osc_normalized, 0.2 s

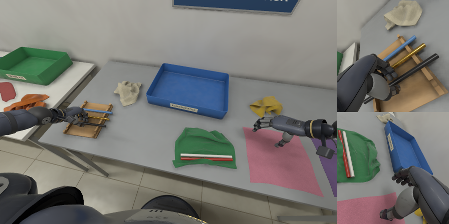R 458 -342 133, 5 6 -100, 60 80 8, 80, tips 15 0 124, 21 94 125, 4 94 125, -12 95 121, -28 95 107. L 441 526 36, 0 0 -100, -100 0 0, 18, tips 15 -30 124, 21 -63 126, 4 -63 126, -13 -64 121, -28 -66 109. Base. Head 10 52. Camera 124 13 642, 60 11 -79, 17 -98 0

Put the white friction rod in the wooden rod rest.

[0.000, 0.000, 0.000, 0.000, 0.000, 0.000, -0.67, 0.000, 0.000, 0.000, 0.000, 0.000, 0.000, 0.000, 0.000, 0.000, 0.000, 0.000, 0.000, 0.000, 0.000, 0.000, -0.003, -0.013, 0.142, 0.000, 0.000, 0.000, 0.60, 0.000, 0.008, -0.002, 0.000, -0.007, 0.000, 0.000, -0.006, 0.000, 0.000, -0.010, -0.004, 0.000, -0.006, 0.000, 0.000, 0.000, 0.000, 0.000, 0.000]
